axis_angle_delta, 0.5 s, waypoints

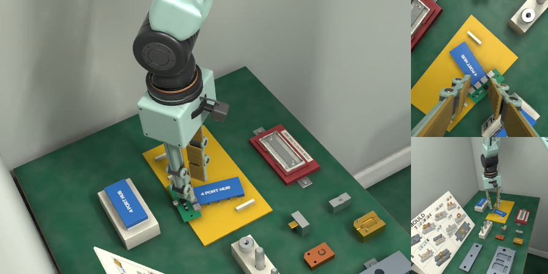R 556 -512 68, -1 0 -100, 84 55 -1, 39. Camera 835 200 996, -28 -62 -73, -87 49 -8

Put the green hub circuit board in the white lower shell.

position: 1.3 -0.2 0.0; rotation: 0.00 -0.01 -1.00 25.1; gripper: 5.2
